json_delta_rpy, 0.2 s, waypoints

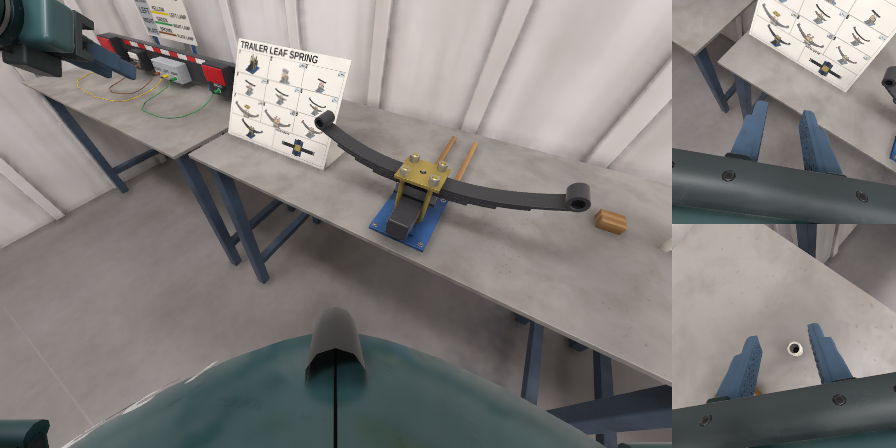R 467 -756 103, 22 -57 -79, -94 -33 -2, 46. L 544 335 351, 74 -14 -66, -18 -98 0, 32. Base. Head 0 48. Camera 108 0 484, 67 0 -74, 0 -100 0

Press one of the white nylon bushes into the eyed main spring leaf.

{"right": {"position": {"x": -0.7, "y": 0.7, "z": -3.0}}, "base": {"forward": 0.1, "left": 0.0, "turn_left": 0.0}, "head": {"pan": 0.0, "tilt": -0.1}}
